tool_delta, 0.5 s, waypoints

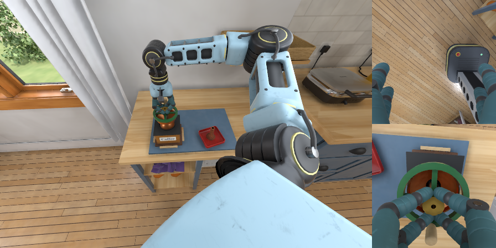R -92 387 414, 0 100 0, -99 0 -14, 0, tips 19 -9 130, 19 7 130, -19 7 131, -19 -7 130. L -457 332 -154, 0 100 0, 70 0 72, 112, tips 19 66 131, 19 -66 131, -19 -66 131, -19 66 131. Base. Head -46 50. Camera 1377, 0 76 65, 100 0 0

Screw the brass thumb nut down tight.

R501500498500500493518t500491502i500511501m500511501r500489501 L500500500500500500500 B500500500
